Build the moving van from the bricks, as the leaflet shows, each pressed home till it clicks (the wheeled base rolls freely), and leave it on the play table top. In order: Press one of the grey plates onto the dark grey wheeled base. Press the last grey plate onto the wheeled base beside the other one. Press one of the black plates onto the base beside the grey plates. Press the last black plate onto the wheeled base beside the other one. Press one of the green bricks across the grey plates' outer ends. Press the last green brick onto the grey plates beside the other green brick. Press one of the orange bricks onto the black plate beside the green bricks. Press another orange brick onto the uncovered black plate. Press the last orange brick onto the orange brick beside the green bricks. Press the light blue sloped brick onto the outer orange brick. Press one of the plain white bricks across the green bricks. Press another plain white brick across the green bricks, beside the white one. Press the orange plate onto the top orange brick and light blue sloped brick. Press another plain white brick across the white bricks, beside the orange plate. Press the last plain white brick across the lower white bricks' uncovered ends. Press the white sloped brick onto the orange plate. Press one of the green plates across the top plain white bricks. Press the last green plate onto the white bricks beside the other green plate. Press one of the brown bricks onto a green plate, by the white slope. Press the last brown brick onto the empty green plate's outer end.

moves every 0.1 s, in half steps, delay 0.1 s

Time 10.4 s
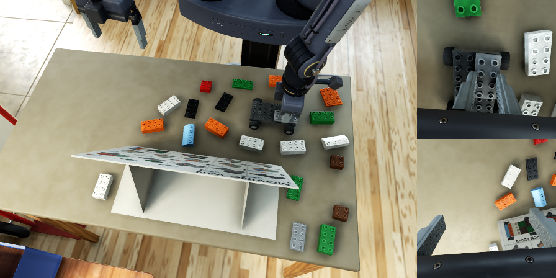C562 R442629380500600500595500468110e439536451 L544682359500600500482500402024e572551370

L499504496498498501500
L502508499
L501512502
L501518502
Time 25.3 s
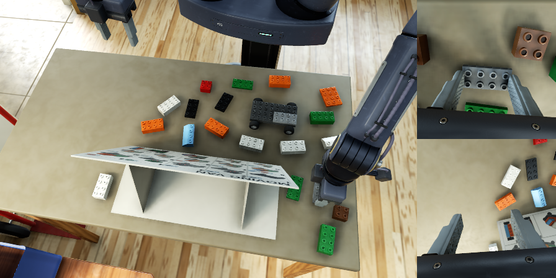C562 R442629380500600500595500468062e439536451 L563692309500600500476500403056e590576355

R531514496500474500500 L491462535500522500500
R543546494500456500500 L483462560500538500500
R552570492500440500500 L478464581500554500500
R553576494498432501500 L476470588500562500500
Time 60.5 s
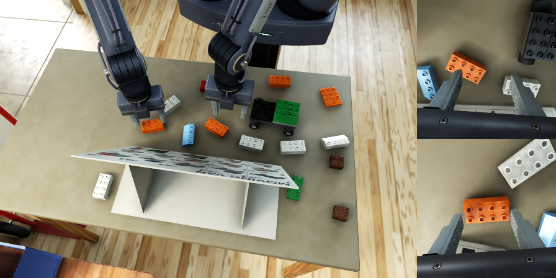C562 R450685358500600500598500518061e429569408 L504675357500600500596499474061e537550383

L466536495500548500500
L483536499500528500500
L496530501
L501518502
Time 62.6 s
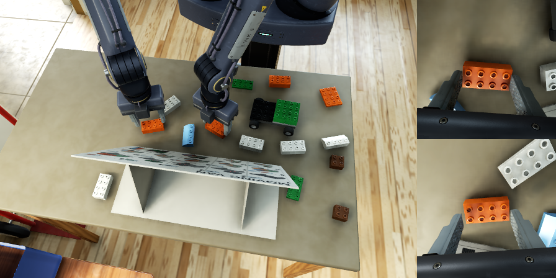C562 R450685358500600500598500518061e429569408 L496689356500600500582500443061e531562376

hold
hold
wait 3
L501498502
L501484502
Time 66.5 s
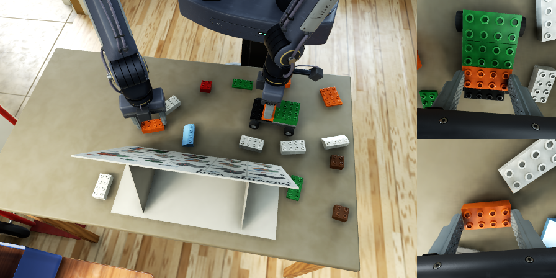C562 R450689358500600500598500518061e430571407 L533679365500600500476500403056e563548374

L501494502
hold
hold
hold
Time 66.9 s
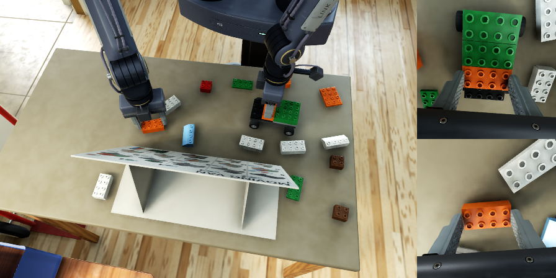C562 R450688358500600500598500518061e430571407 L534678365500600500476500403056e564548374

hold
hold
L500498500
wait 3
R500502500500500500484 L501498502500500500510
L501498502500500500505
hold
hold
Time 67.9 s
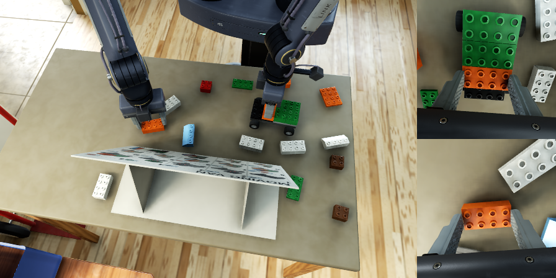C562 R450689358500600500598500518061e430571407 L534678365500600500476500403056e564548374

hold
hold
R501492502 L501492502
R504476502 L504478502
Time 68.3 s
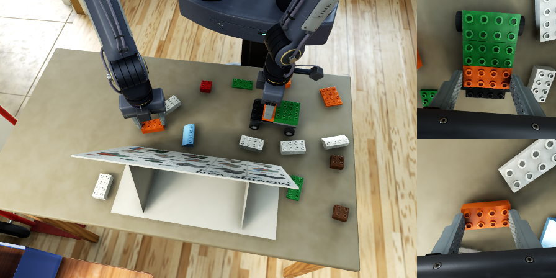C562 R450688358500600500598500518056e430571407 L533678365500600500476500403061e564548374

R521460503498492501500 L524470506
R551452506500480500500 L556470509
R586454510501464502500e526476496 L588482513
R617462515500450500500 L612492513
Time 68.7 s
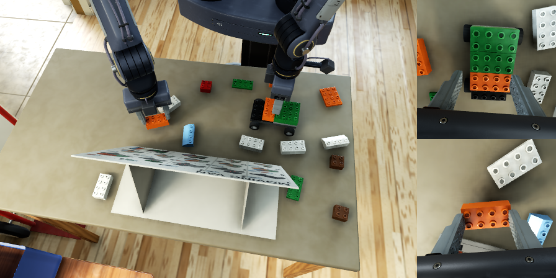C562 R456681359500600500596500526056e431567408 L541673366500600500476500403061e571544377

R632472517500440500500 L611504515
R638478518500436500500 L596514512
R639482517500434500500 L565524510
R638484518500432500500 L531528505
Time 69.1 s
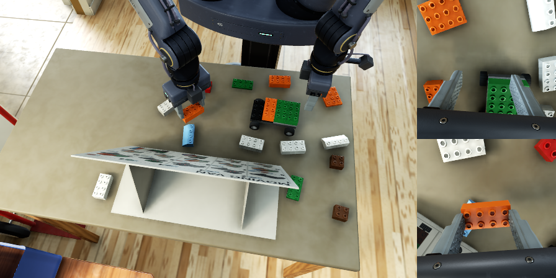C562 R483675362499600500577501564056e441563404 L561674368500600500476500403061e584542381

R636486516502434499500e564514458 L508522503
R638488518502438499500e569520458 L501510502
R625494516500448500500e569522461
R607500516499458498500
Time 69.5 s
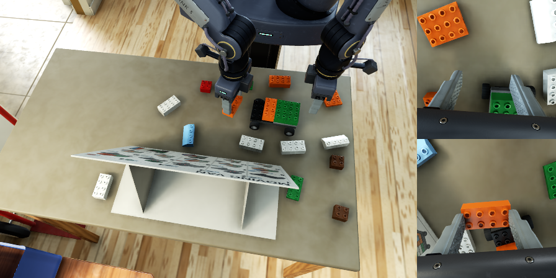C562 R511673365500600500541500591056e455565396 L564678369500600500476500403061e582544378

R574510512499472498500
R541522507500486500500
R513522502500496500500
hold
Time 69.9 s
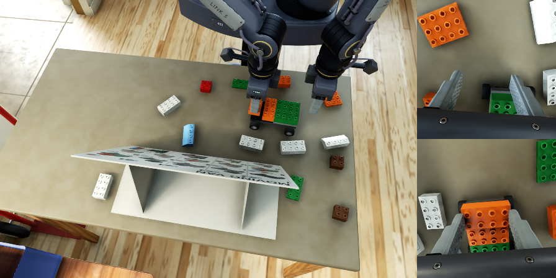C562 R524676367499600500524500597056e466569390 L564678369500600500476500403061e582544378

hold
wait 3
L498500501
L497500503
hold
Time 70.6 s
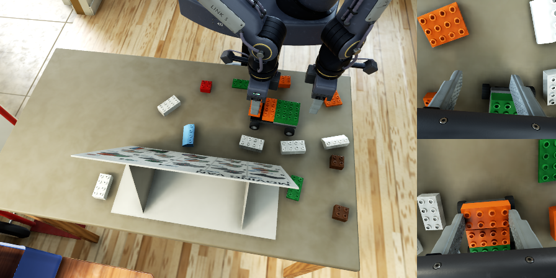C562 R524677367500600500524500597056e467570390 L564678369500600500476500403061e582544378

hold
hold
R504500502500496500500
R510502499
R509504498500496500500
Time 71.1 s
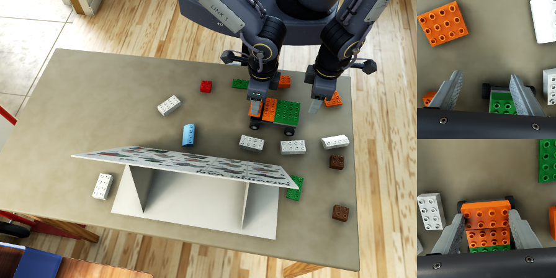C562 R525677367500600500523500597056e467570390 L564678369500600500476500403061e582544378

R503506500
R499506498
R497506497
R497508500
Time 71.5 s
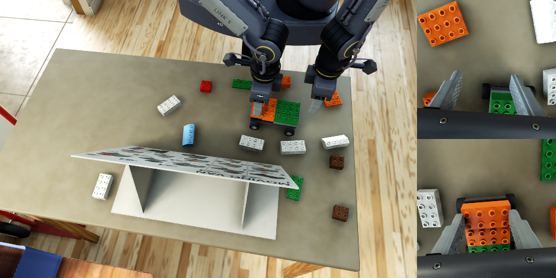C562 R526678366500600500522500598056e468572389 L564678369500600500476500403061e582544378

R497514503
R497520503
R497522503
R497512503
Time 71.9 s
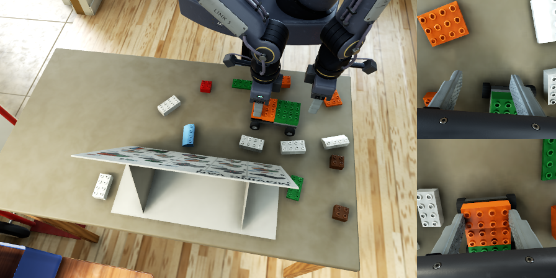C562 R526678366500600500521500598056e468572389 L564678369500600500476500403061e581544377

R497498503
R497496503
L500498503
R500496503
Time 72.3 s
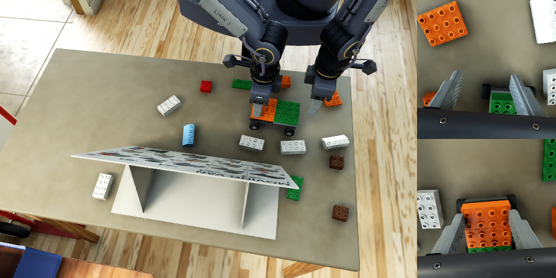C562 R526679366500600500522500598056e468572389 L564678369500600500476500403061e582544378

hold
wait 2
R498498501499500498515 L500500503500500500468
hold
L498498501
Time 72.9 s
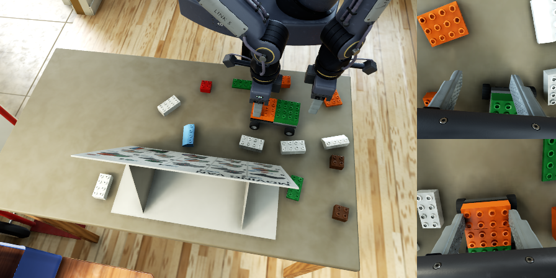C562 R526679366500600500522500598056e468572389 L564678369500600500476500403061e581544377

R500498503 L498498501
hold
hold
R497490503
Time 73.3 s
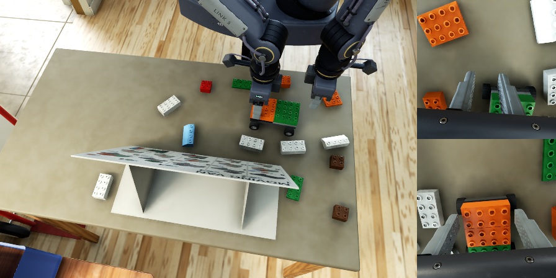C562 R526678366500600500522500598071e468572389 L564678369500600500476500403029e582544377

R493478501
R473470500500502500500
R442472495500506500500
R410480491500508500500e429486528
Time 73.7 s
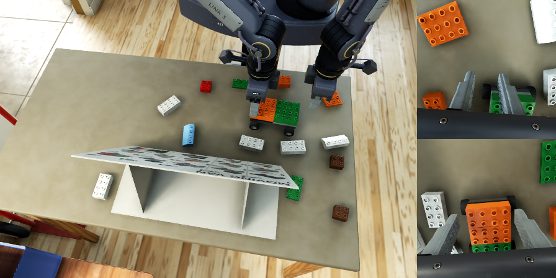C562 R522674366500600500523500597071e466569390 L564678369500600500476500403029e582544377

R385488487500512500500e413490534
R373496486500512500500
R369500484500512500500
R379508486500512500500
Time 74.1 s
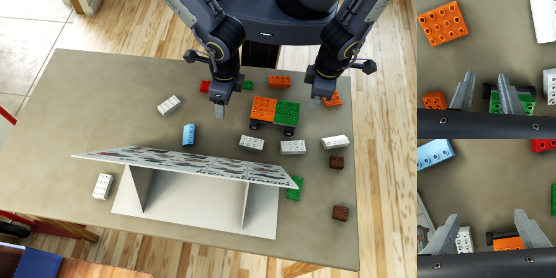C562 R499672363500600500530500595071e450566397 L564678369500600500476500403029e582544377

R403514489500510500500
R434522491
R465526496
R490522501
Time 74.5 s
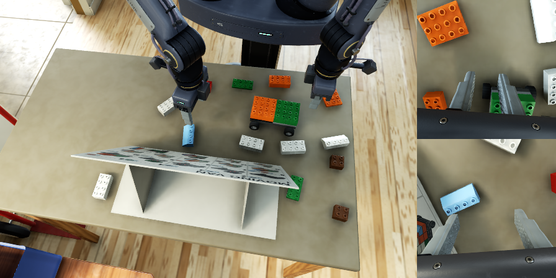C562 R481676360501600500535500594071e438567403 L564678369500600500476500403029e582544377

R500510500
R501502502
hold
hold
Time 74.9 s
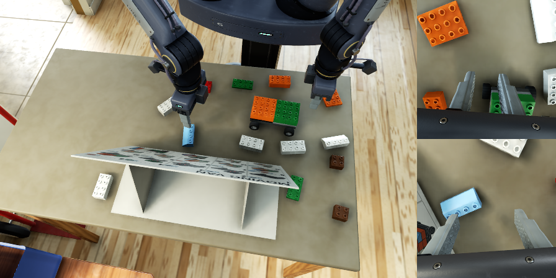C562 R481678360500600500535500594071e438569402 L564678369500600500476500403029e582544377

hold
hold
R501500502
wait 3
R501498502 B500498504
B499490516
B498479534
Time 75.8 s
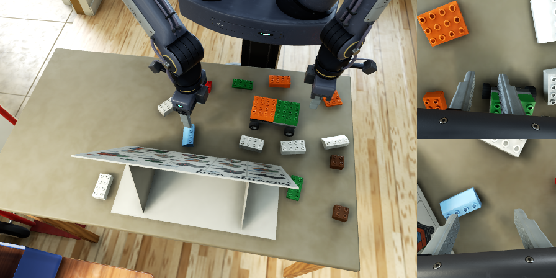C562 R481678360500600500535500594071e438569402 L564678369500600500476500403029e582544378

B497469551
B497462562
B497457569
B497458568
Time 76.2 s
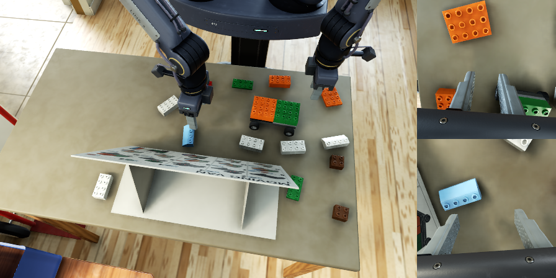C562 R484678359500600500523500597071e436569394 L565678378500600500489500401029e582544389

B497461564
B497468553
B498477539
B499488520
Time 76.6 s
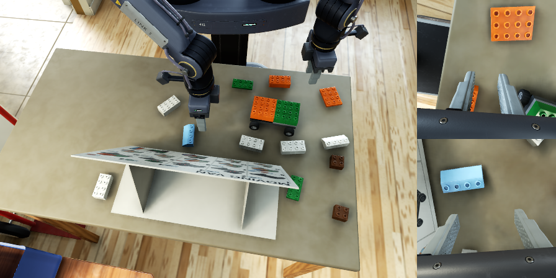C562 R488678358500600500505500600071e435569384 L564678391500600500507500400029e579544405

hold
hold
hold
hold
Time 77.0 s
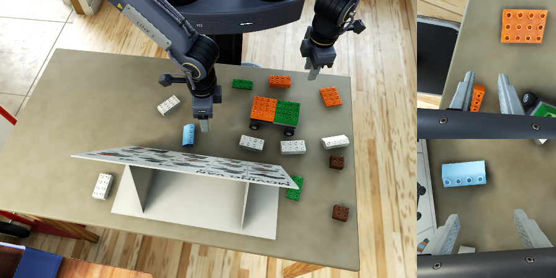C562 R490678357500600500501500600071e435569382 L564678393500600500510500401029e578544408

hold
L498488501
L494478502500502500500
L476478505500506500500
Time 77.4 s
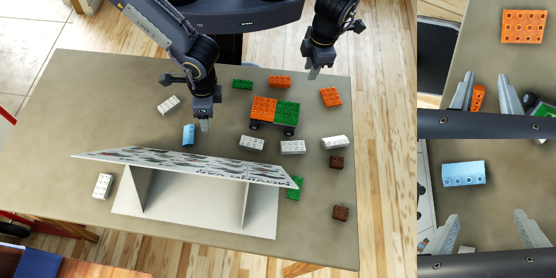C562 R489678357500600500501500600071e435569382 L564678393500600500510500401029e579543408

L453488510500512500500
L428506512500518500500
L418522513500522500500
L430536511500520500500
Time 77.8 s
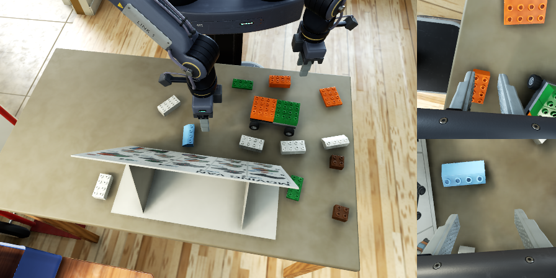C562 R490678357500600500501500600071e435569382 L556675395500600500503500400029e574542408

L453540510500514500500
L478534506
L493524504498502501500
L498514501
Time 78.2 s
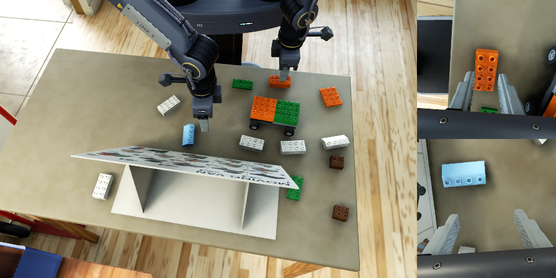C562 R489678357500600500501500600071e435569382 L545683396500600501492501400029e554546399

hold
hold
hold
hold
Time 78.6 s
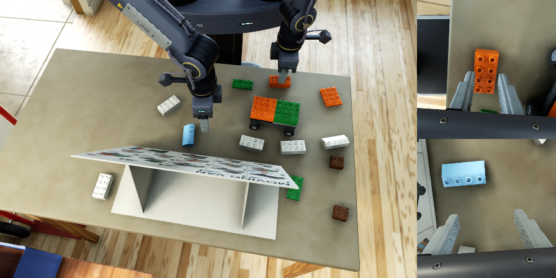C562 R489678357500600500501500600071e435569382 L545685396500600500492500400029e549548398

hold
L503500503
hold
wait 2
L498508504
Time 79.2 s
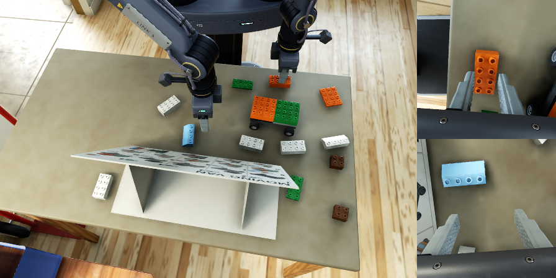C562 R489678357500600500501500600071e435569382 L545685396500600500492500400029e549548398

L497516505499502498500
L497518505
L498516504
L501510502
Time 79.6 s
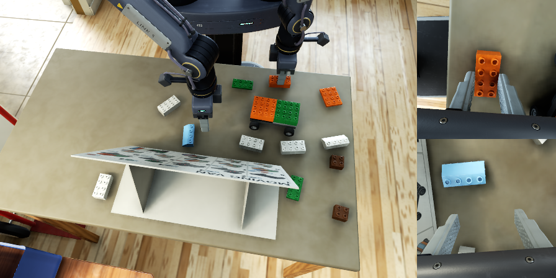C562 R489678357500600500501500600071e435569382 L545688397500600500491500400029e540550396

hold
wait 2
L500500503500500500484
hold
hold
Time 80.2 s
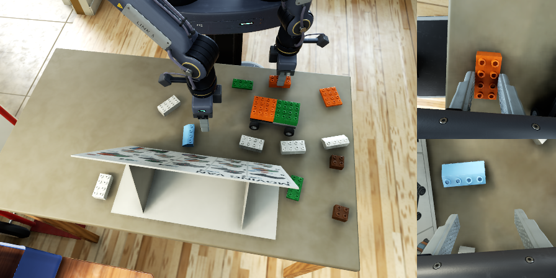C562 R489678357500600500501500600071e435569382 L545688397500600500491500400030e537552396

hold
hold
hold
R498490501 L500492500
R497476500 L500478500
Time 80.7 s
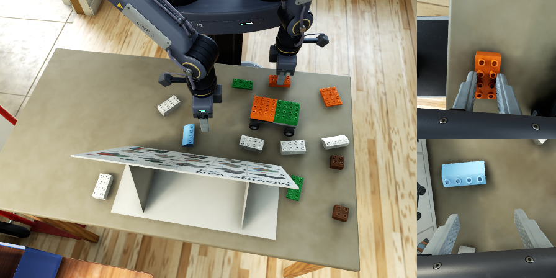C562 R489678357500600500501500600071e435569382 L545688397500600500491500400024e537552396

R482476492 L501464502500490500500
R455492479 L500462500500474500500
R437518467 L499464498500454500500
R437538467 L496470495500438500500
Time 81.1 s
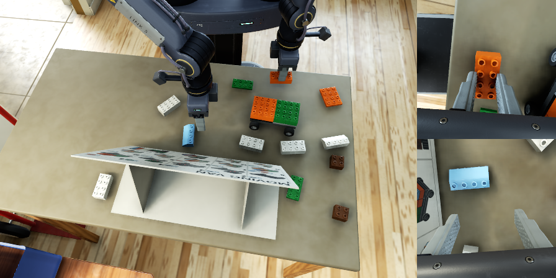C562 R485675355500600500501500600071e432567384 L545683396500600500499500400024e550546400

R458544479 L496474493500430500500
R478538490 L496478490500426500500
R496524498 L496480490500426500500
L494484487498428501500
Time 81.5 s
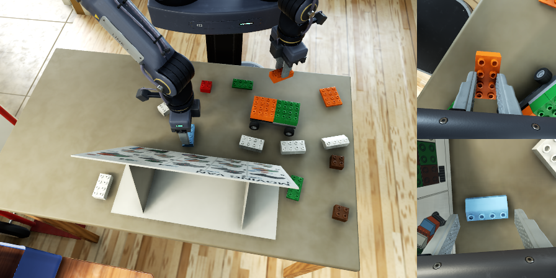C562 R476683350500600500501500600071e427572382 L544677395501600500546500411024e557542405

L492486485498428501500
L494488484500426500500
L494488484500426500500
L494490484500426500500
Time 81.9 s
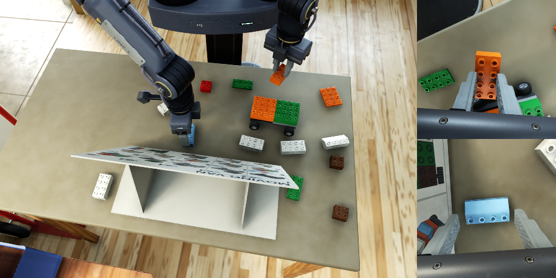C562 R476685350500600500501500600071e428573382 L543674391500600500584500446024e556540407

R500500503 L494490484500428500500
L494490484500426500500
L493492482498426501500e487498503
L494492484498428501500e486500502
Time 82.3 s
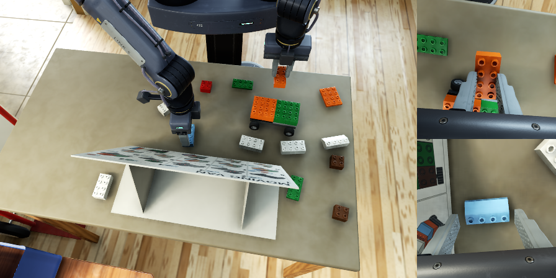C562 R476685350500600500501500600071e428573382 L542672388500600500600500496024e552539409

L494492484500426500500e480500501
L494492484500426500500e476500503
L493494482500426500500e473502502
L494494484500426500500e473502502
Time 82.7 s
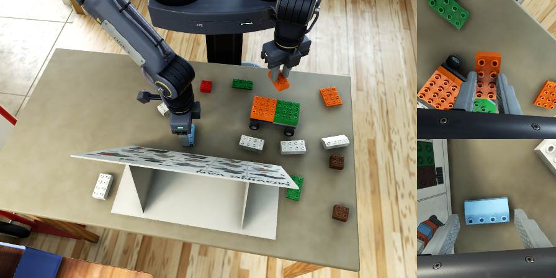C562 R476685350500600500501500600071e428573382 L540671384500600500589500547024e549538409

L494494484499426498500e471502504
L494492484497426500500e471502504
L494494484498426501500
L494494484500428500500
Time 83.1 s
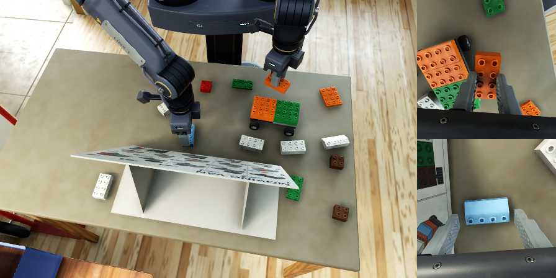C562 R476685350500600500501500600071e428573382 L539670380501600500553500585024e543539410

L494494484500426500500
L493494482500426500500
L493494482498426501500
L493496482500426500500
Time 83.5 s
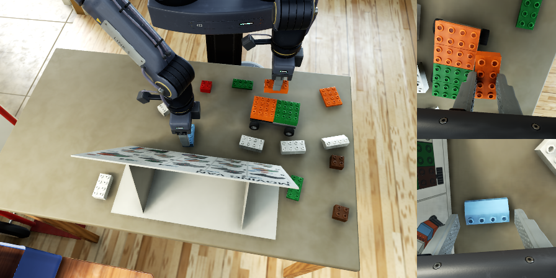C562 R476685350500600500501500600071e428573382 L538669377500600500503500600024e536539411

L493494482500426500500
L493494482500426500500
L494496481498426501500
L493496480497426500500
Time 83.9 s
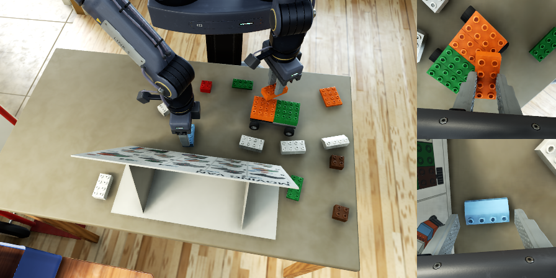C562 R476685350500600500501500600071e428573382 L536668373500600500452500587024e528542412

L492498478499426498500
L490498477500426500500
L492502478500432500500
L496508483498442501500
